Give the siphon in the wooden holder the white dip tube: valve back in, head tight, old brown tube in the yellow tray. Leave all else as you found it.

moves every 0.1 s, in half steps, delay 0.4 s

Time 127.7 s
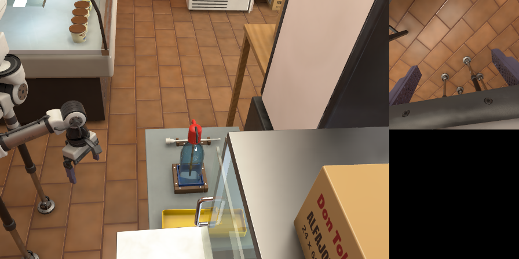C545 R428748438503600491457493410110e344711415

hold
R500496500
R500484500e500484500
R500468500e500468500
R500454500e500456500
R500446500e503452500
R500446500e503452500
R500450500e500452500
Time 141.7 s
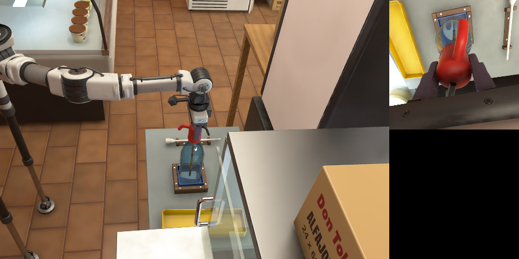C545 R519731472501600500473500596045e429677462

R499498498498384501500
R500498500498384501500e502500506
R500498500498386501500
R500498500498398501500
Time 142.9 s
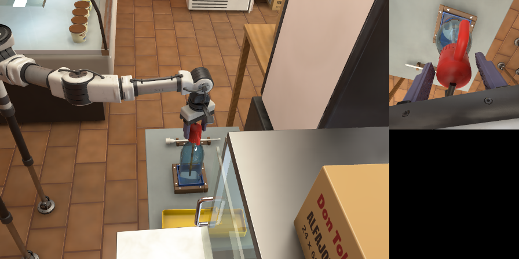C545 R518731472500600500420500440064e429679462

R500468500500578500500
R500456500500606500500e502472511
R500454500500614500500
R501452502498618501500
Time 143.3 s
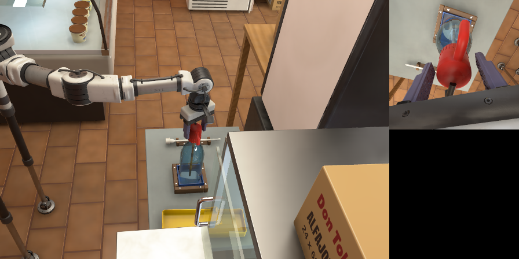C545 R518730472500600500415500448064e429678462

R501456502498618501500
R501470502500618500500e500480513
R499486498500618500500e498484504
R499494498500620500500e498490501
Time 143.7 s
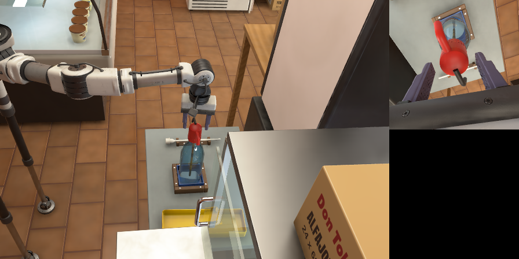C545 R518722472500600500401500513064e429674464

R500500500500620500500
R501500502500618500500
R500500500500618500500e501494502
R500504500498620501500
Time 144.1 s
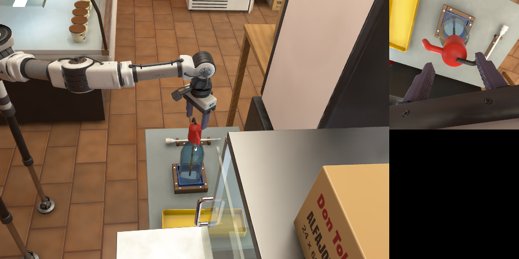C545 R518717472500600500443500582064e429671466

R500510500498620501500
R500524503500618500500e498500494
R500538500499618498500e495502488
R499546498499618498500e500508487
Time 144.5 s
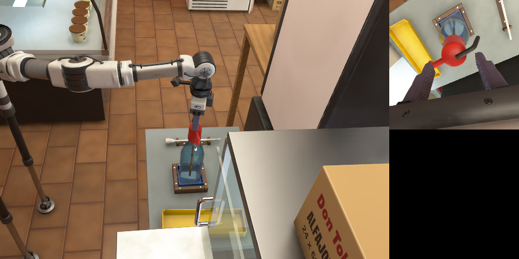C545 R518717472500600500524500597064e429670466

R499548498500616500500e498514489
R500544500500606500500e498512491
R500538500500588500460e498510494
R500522500500554500460
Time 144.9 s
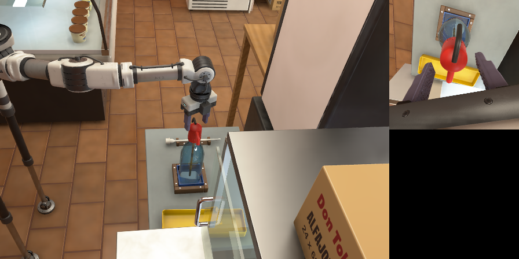C545 R518724472500600500593500538064e429671465

R500508500500522500460
hold
R500498500500498500460
R500498500500498500490
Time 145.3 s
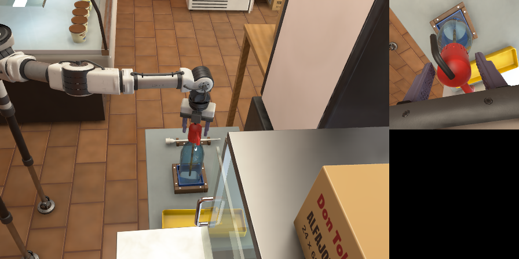C545 R518731472500600500598500480064e429673464

R500498500500494500490
R500498500500460500490
R500498500500420500500
R500498500502392499500e499504496
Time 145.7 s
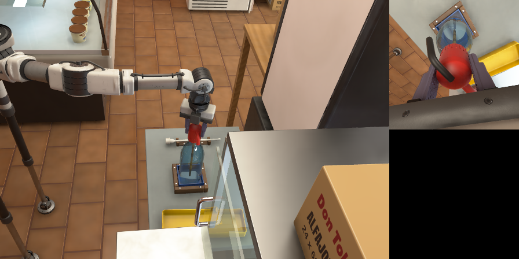C545 R518731472500600500597500476045e429673464

R500498500502382499500
R500498500500376500500
R500498500500376500500e500504497
R500498500503376500500
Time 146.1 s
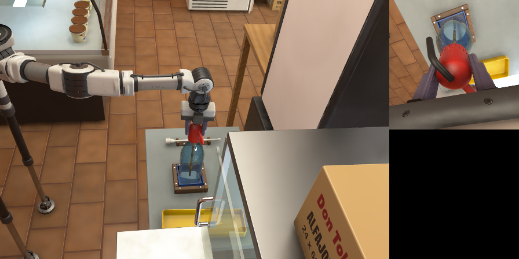C545 R518731472500600500599500513045e429674464

R500498500501374502500
R500498500501374502500e501506502
R500498500501376502500
R498498501501376502500e501502502
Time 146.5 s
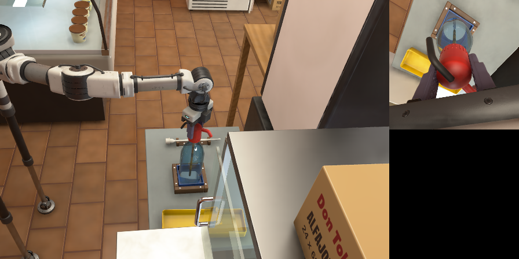C545 R518731472500600500554500584045e429675463

R498498501501374502500
R498498501501374502500
R498498501501376502500e501504502
R498498501501376502500
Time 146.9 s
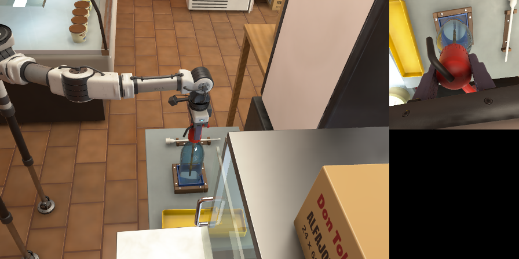C545 R519731472500600499459501591045e429677463

R498498501500374503500
R498498501500374503500e502502506
R499498498500376503500
R499498498501376502500
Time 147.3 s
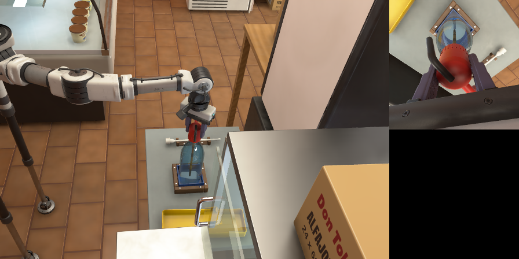C545 R519731472501600500407501536045e429678462

R497498500498378501500e500502500
R498498501498388501500
R500498500498408501519
R500498500498444501500
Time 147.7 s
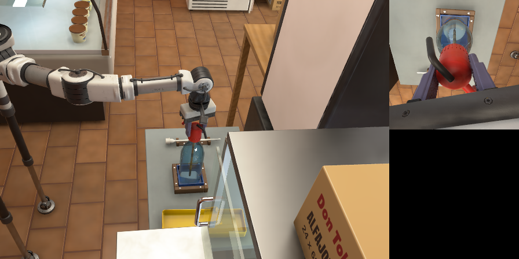C545 R519731472501600500413501451045e429678462

hold
hold
hold
R500500500500500500500
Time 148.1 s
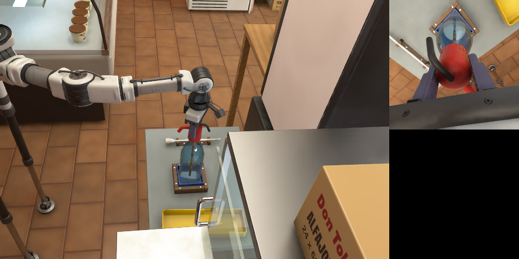C545 R519730472500600500467500406045e429680462

hold
hold
R500472500500520500500
R502444499500542500500e503466516
R502428499500570500500e503458521
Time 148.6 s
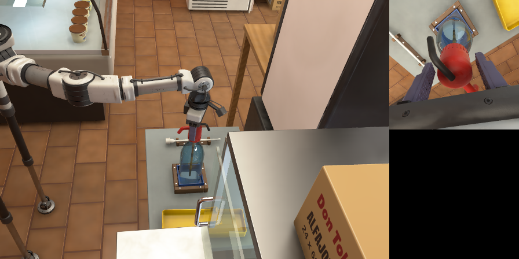C545 R518730472500600500471500404064e429680462

R499434498500592500500e504462520
R500460500500610500500
R500484500498620501500
R498500501500622500500
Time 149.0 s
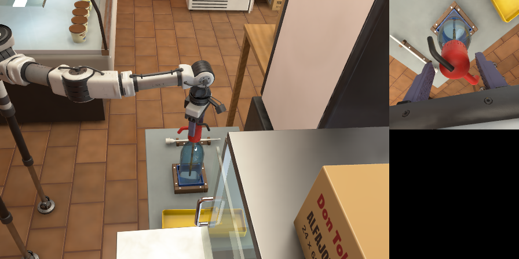C545 R519723472500600500453500412064e429677463

R500500500500624500500e501494502
R499500498500624500500
R500498500500624500500
R500502500500624500500e501494502
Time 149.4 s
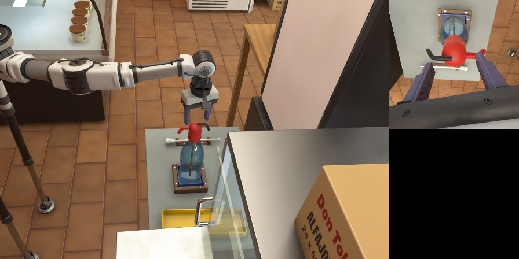C545 R518716472500600500404500471064e430672466

R500502500498624501500
R500500500498622501500
R500500500500622500500e498494501
R500500500500624500500
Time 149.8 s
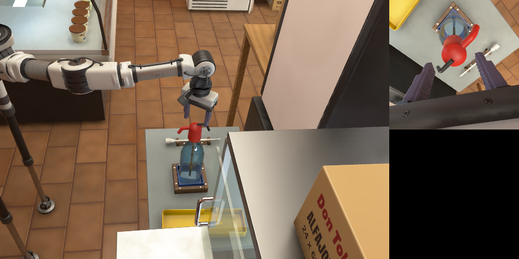C545 R518716472500600500423500563064e429671466

R500500500500624500500
R501500502500624500500e500496503
R500500500499624498500
R500498500499624498500
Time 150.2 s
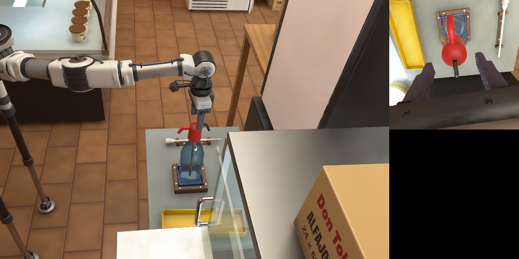C545 R518716472500600500488500599064e430670467

R499500498500624500500e500492503
R500500500500622500500
R500500500500622500500
R500500500500624500500e500492503
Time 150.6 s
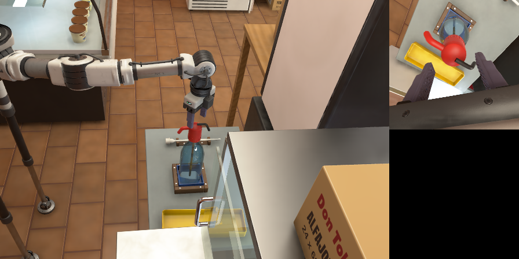C545 R518716472500600500576500565064e429669467

R500506500500622500500
R501532502500606500500
R500562500500584500500
R499572498500556500500e498520483
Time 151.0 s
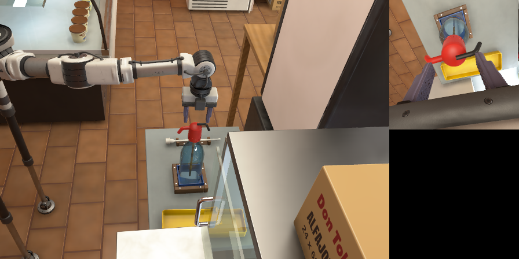C545 R518716472500600500600500494064e429668467

R498560501500532500460
R498534501500514500460
R500514500500504500460
R500502497500502500460
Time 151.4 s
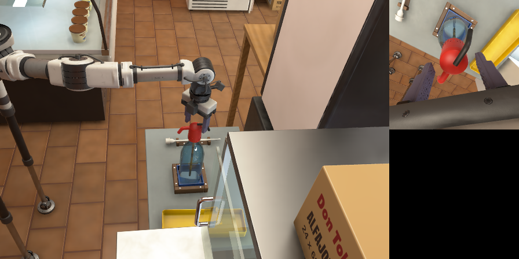C545 R519724472500600500573500432064e429669466

R500500500500500500460
R500500500500500500490
R500500500500494500490
R500500500500462500490
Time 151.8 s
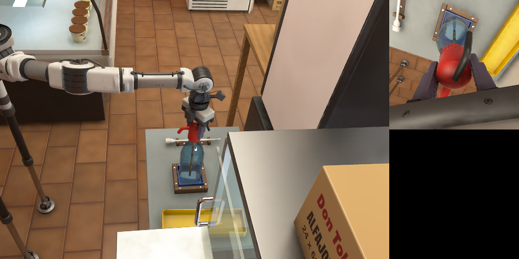C545 R518730472500600500566500425045e429672465

R500498500500424500500
R500498500500398500500e497504497
R500498500500386500500
R500498500500382500500e502504499
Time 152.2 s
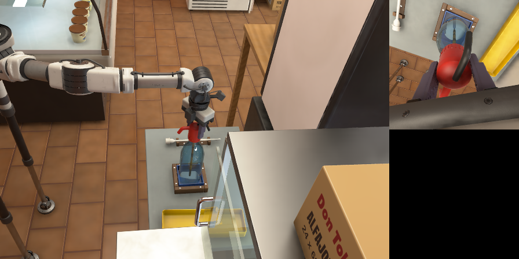C545 R518730472500600500573500432045e429672465

R500498500502380499500
R500498500502380499500e502502496
R500498500501380502500
R500498500501380502500
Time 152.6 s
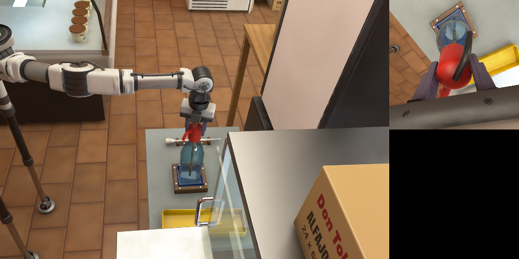C545 R518730472500600500600500491045e429673464

R500498500501380502500e500506500
R500498500501382502500
R500498500501382502500
R498498501501380502500e500504500
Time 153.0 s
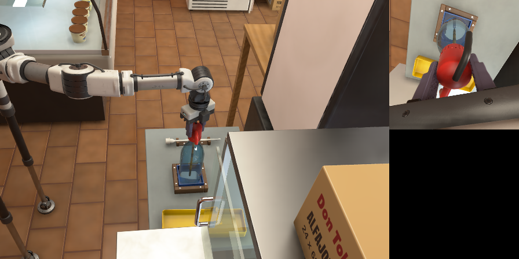C545 R518730472500600499572500569045e429674463

R497498500501380502500
R497498500501380502500
R500498500501380502500e504504505
R500498500501380502500
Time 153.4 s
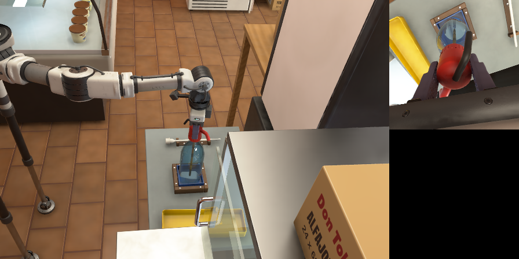C545 R519730472500600500486501599045e429676463

R498498501500382503500
R498498501501382502500e500500503
R497498500501380502500
R497498500498380501500
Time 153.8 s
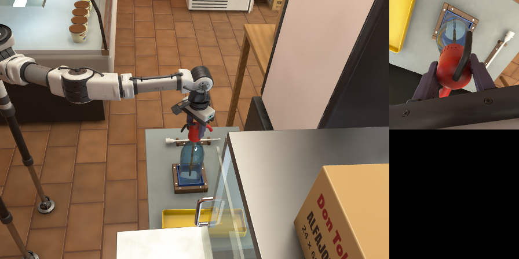C545 R519730472501600500423500563045e429677462

R498498501498382501500
R500496500498394501500e502500506
R500494500498412501500
R499494498498446501500
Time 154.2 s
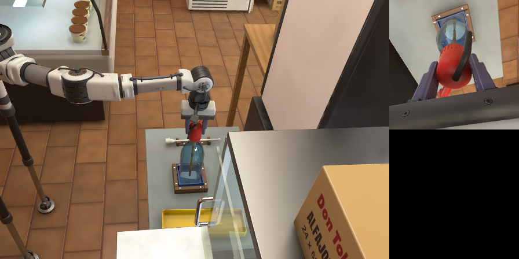C545 R518730472501600500403501474045e429678462

hold
hold
hold
R500476500
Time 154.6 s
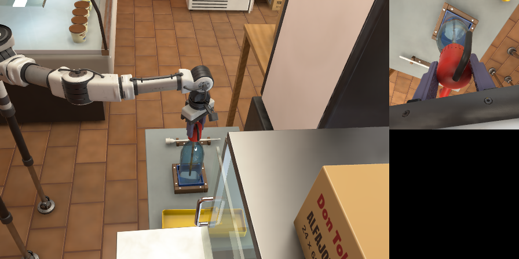C545 R518729472500600500434500425045e429678462

R500452500
R496434495500502500500
R488438486500506500500
R469456461500518500500e470468460
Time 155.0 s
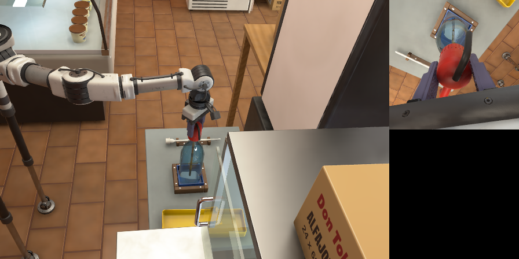C545 R518728472500600500437500422045e429678463

R448478437500530500500e449474425
R428496414501542502500e428484404
R421510409503550500500e421494402
R427542415501562502500e423506414
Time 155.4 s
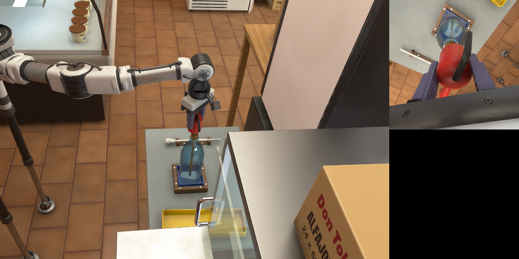C545 R516716469500600499433500426045e427672461

R438576429500572500500e436522429
R457604453500576500500e454538447
R472618471500574500500e471546464
R487626488501572502500e491552481
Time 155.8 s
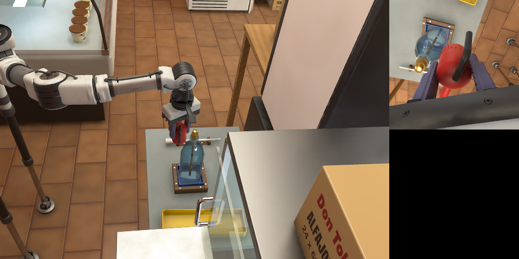C545 R501718452500600500411500454045e412670442

R495630494500568500500e502558490
R499630498500566500500e505560496
R498628501500566500500e506560500
R498622501500562500500e512558505
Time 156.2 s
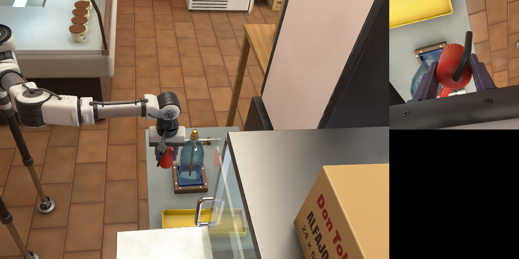C545 R494738445500600500400500499045e405676434

R500618500500556500500e511556509
R500604500499536498500
R498590501499516498500
R498568501
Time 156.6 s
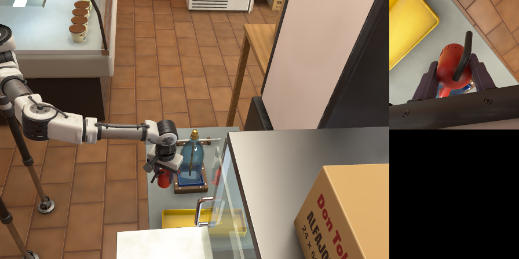C545 R494768444500600500413500549045e407691434

R500546500500500500500
R502532499
R500524500
R500514500
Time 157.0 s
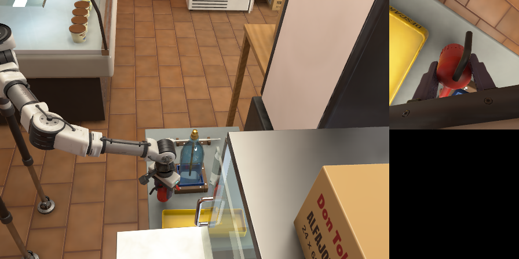C545 R494787444500600500423500563045e408702436

hold
hold
R500500500500500500519
hold
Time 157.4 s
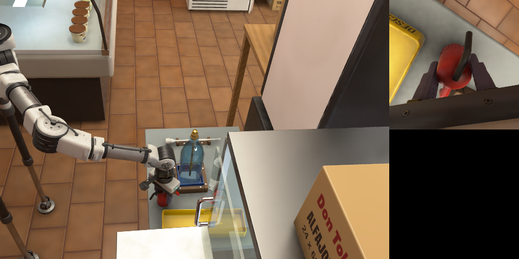C545 R494793444500600500422500563045e409705437

hold
hold
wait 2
R500496500
R500474500
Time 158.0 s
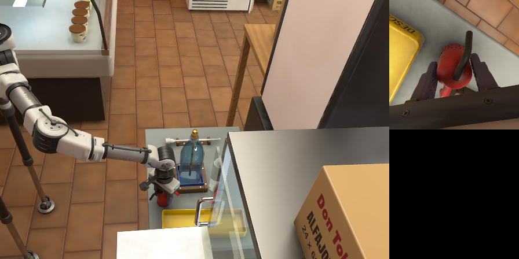C545 R494793444500600500422500563063e409705437

R500446500e499464490
R502414499500498500500e494446487
R502392499499490498500e486438483
R503380497498464491500
R504378499494436484500e462436472
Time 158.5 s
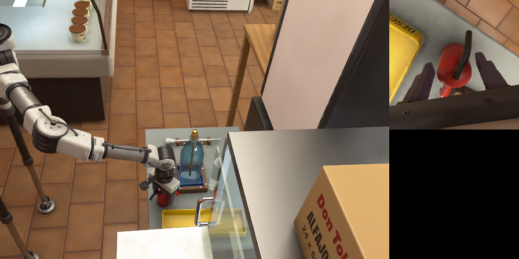C545 R494790444500600500422500563064e408702436

R506376498490416479500e454432471
R507376499485406476500e458434476
R510378502480404477500e456442480
R515384508476404478474e463446487
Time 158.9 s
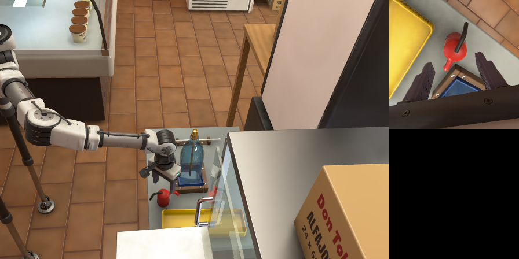C545 R494768444504600499413504549064e403689431

R522394523472404480500
R530406540466406479500
R541424563462408480500e508470512
R548440580460412482500e524472522
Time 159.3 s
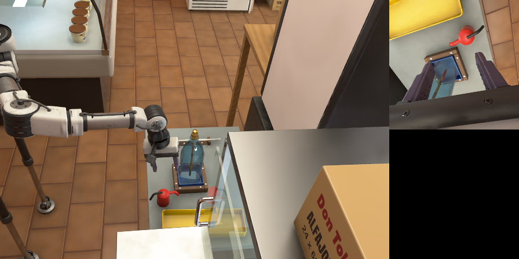C545 R495745444520598496402520493064e396679428

R554458593460420484500e537474531
R554474593463434485500e544482536
R545488577471452488500
R531498555481470493500
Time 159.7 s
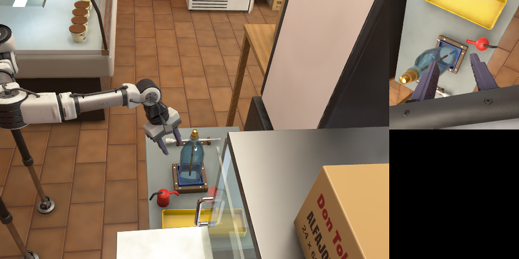C545 R501726452537592492432522430041e394671428

R516500528490484498500
hold
R500500500
hold
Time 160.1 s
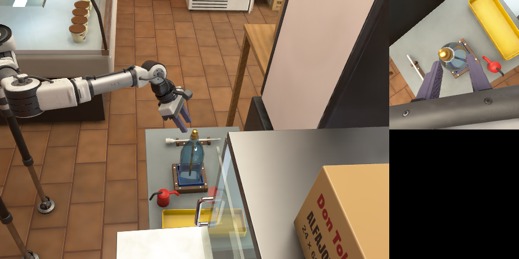C545 R512719471551585490477502403038e404667436

R502502499502502499496
R509516498
R517530496500500500500
R520536496498500501496
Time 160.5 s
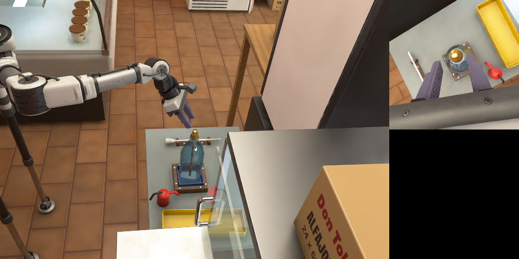C545 R514719473552585490482500402038e404667436

R517530496
R514526498500500500496
R513522497e510508505
R509514498
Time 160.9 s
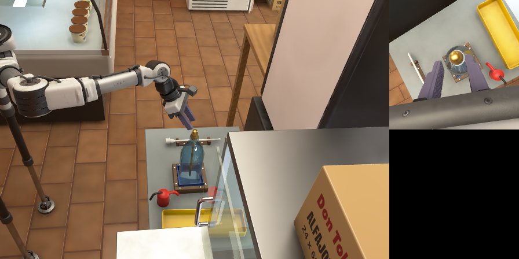C545 R515722473552585490481500402034e406670437

R503506500
hold
R500500500500500500496
R500500500
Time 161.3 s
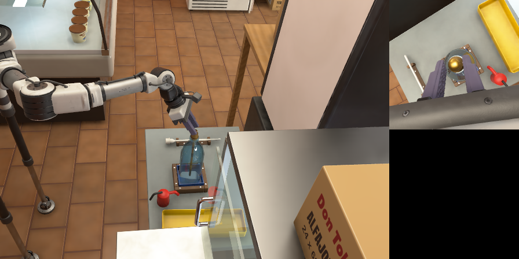C545 R519728472552585490481500402026e409673438

R500500500500500500496
hold
R500500500500500500496
hold
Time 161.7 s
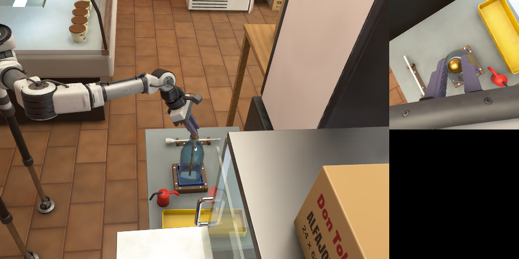C545 R519729472552585490481500402022e409673438

R500500500500500500496
hold
hold
hold
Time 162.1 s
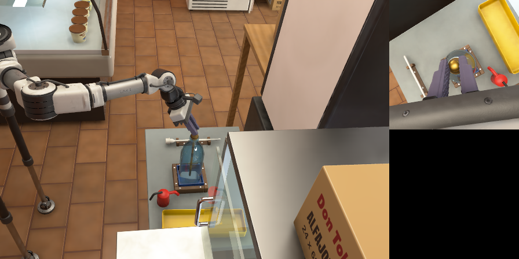C545 R519729472552585490481500402015e409673438

R500476500
R499454498
R486446493
R468454485
R438472471500502500500e439472463
R412492460500504500500e418474452
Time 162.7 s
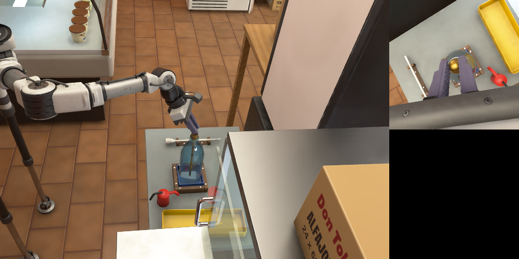C545 R519724472552585490481500402015e408671438

R400528454500506500500e410492445
R405560458501506502500e420512450
R431596470501506502500e446532462
R457618481500506500500e476548476
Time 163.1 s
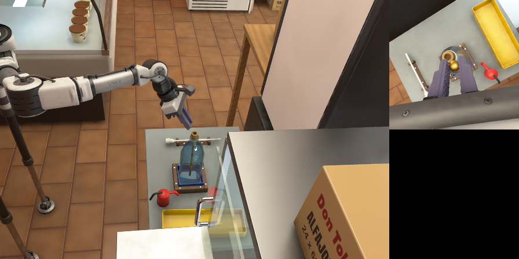C545 R508718467552585489480500402015e398666432

R478632493500506500500e501562486
R489634496500506500500e511568491
R496634501500504500500
R498632501500504500500
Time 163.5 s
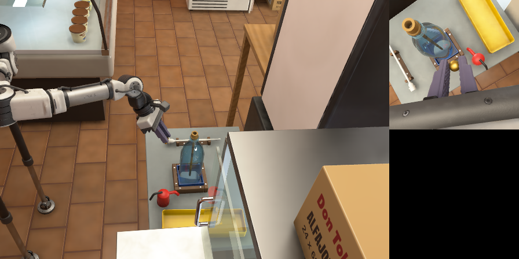C545 R493736460552585487476500403015e386671424

R498628501500504500500
R497622500500506500500
R498610501
R498594501
